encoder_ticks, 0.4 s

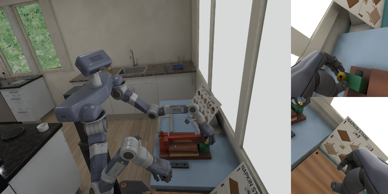R joints 73 45 -41 115 55 -105 -6, 414 -359 242, 0 0 -100, 99 17 0, 18, tips 15 24 125, 16 69 125, 7 44 74, -10 40 66, -22 39 59. L joints -4 57 -15 43 32 -66 -33, 676 24 102, 1 0 -100, -70 71 0, 19, tips 16 -32 124, 24 -66 126, 6 -66 125, -10 -40 62, -21 -40 56. Torso joints 659. Base. Camera 487 -846 887, -18 88 -43, 98 13 -13
2880,2561,1581,3360,2669,854,1975,18,15,24,125,16,69,125,7,44,74,-10,40,66,-22,39,59,1997,2692,1872,2535,2417,1298,1667,19,16,-32,124,24,-66,126,6,-66,125,-10,-40,62,-21,-40,56,659,0,0,2048

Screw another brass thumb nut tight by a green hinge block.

2880,2562,1582,3360,2670,854,1975,18,15,23,125,16,69,125,7,44,74,-10,40,66,-21,39,59,1893,2630,2025,2635,2129,1302,1949,22,17,-31,124,24,-67,125,6,-67,125,-10,-40,62,-21,-40,56,658,0,0,2048
